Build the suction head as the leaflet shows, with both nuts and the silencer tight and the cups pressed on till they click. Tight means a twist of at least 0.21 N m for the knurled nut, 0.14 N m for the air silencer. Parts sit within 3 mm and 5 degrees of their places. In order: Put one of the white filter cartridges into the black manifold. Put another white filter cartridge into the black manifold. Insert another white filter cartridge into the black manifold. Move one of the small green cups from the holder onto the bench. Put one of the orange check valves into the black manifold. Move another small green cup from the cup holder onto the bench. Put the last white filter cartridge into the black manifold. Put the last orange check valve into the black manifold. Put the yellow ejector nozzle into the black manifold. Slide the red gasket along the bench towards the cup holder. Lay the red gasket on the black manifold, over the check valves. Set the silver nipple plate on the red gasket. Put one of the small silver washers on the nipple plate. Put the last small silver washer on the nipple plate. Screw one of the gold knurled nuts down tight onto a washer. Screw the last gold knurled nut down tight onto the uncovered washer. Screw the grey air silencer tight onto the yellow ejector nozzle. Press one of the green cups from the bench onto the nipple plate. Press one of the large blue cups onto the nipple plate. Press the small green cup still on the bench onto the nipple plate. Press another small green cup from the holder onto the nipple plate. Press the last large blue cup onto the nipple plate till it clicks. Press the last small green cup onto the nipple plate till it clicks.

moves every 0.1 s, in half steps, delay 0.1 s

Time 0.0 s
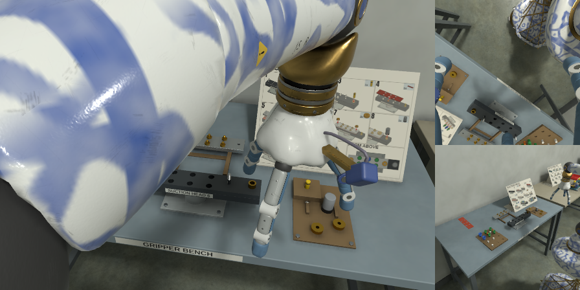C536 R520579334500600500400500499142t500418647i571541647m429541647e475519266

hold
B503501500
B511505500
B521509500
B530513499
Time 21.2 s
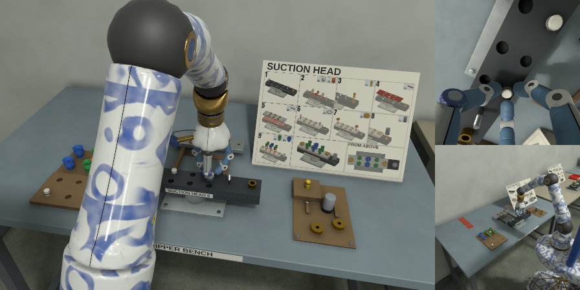C536 R495637416501600501517499599019t500482646i515509646m485508646e480532347

R478464499
R457464498
R428470500
R405478498
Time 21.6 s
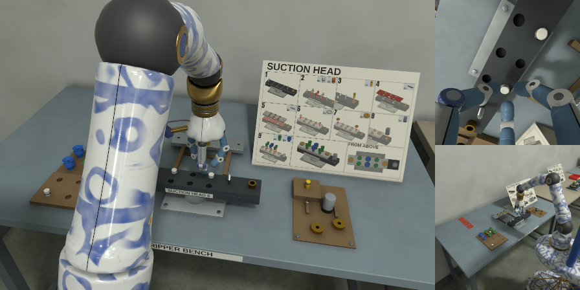C536 R490630416501600501517499599021t500481646i516509646m484509646e477530344

R394484497
R390492494
R390496494
R389500496
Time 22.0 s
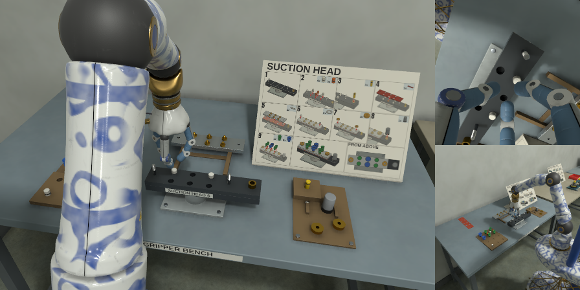C536 R469626415501600501517499599021t500481646i516509646m484509646e469528342

R389502496
R389506496499500502500
R389508496
R391510497
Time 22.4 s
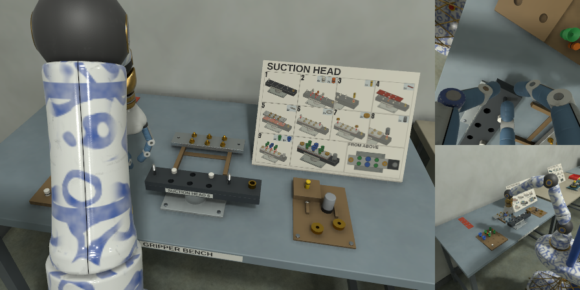C536 R444627414501600500517500599021t500481646i516509646m484509646e462529343

R392514495e468518524
R392518495
R392520495
R392524495
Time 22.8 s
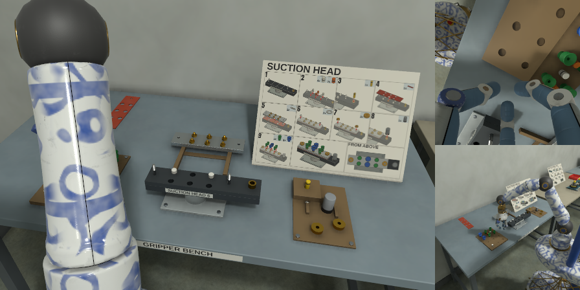C536 R421630414501600500517500599021t500481646i516509646m484509646e454532348

R396532496
R404538496
R421542497
R441544496
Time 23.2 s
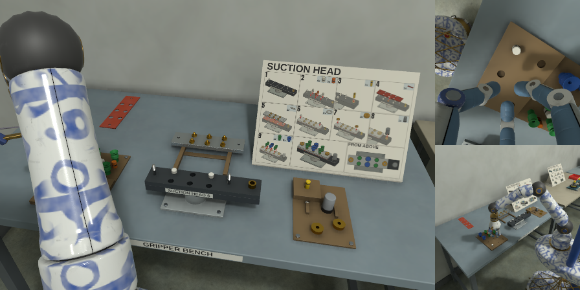C536 R398636413501600500517500599021t500481646i516509646m484509646e443539355

R467540498
R484530501
R496516499
R500506500
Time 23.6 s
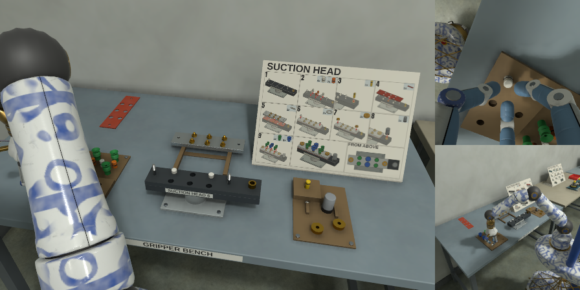C536 R389645413500600500517500599021t500481646i516509646m484509646e437545358

hold
hold
R500508500
R500516500
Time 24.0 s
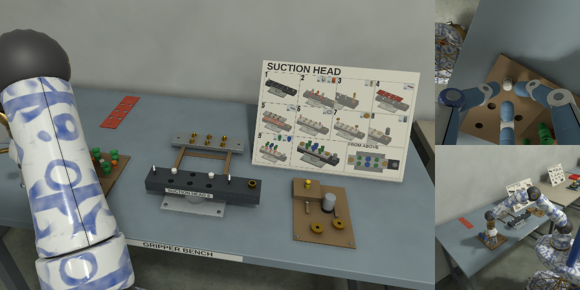C536 R389646413500600500517500599021t500481646i516509646m484509646e437545359

R502522501
R502520501
R500516500
R501510498
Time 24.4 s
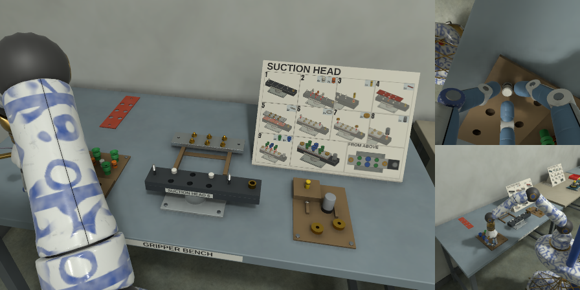C536 R389650413500600500517500599021t500481646i516509646m484509646e436547360

hold
R500500500
hold
hold
Rt500502500i498499500m502499500
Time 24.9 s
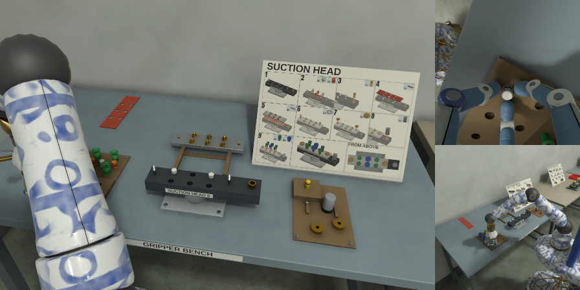C536 R389651413500600500517500599021t500481646i516509646m484509646e436547360

Rt500505500i496498500m504498500
hold
Rt500505500i496498500m504498500
Rt500505500i496498500m504498500
Rt500501500i498499500m504497500
